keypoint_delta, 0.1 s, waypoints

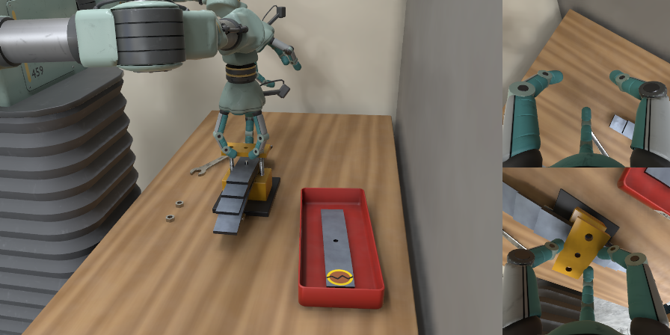R -32 407 925, -1 100 -1, -21 -1 -98, 48, tips 0 -45 147, 20 16 145, -20 16 144. L 71 327 1256, 61 78 12, 61 -37 -70, 80, tips 0 48 147, 41 -24 147, -41 -24 147. Base. Camera 1368, -2 44 90, 100 4 0

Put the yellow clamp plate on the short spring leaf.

R499504499499500488505501516t500515497i494492496m506492496 L500500501502498497497502503t500500500i500500500m500500500 B500500500
